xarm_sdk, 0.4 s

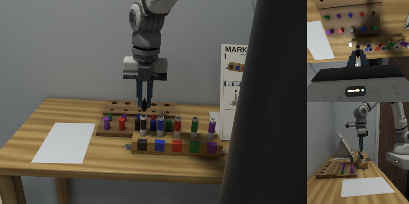R 498 201 141, -1 0 -100, -6 -100 0, 13. Base. Camera -177 219 463, 90 -6 -43, -4 -100 4
arm.set_servo_cartesian([497.9, 200.8, 140.9, 179.9, 0.6, -3.4])
arm.set_gripper_position(98)
base.move(0.0, 0.0, 0.0)

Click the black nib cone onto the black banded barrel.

arm.set_servo_cartesian([494.2, 201.2, 133.3, 180.0, 0.5, -3.4])
arm.set_gripper_position(2)
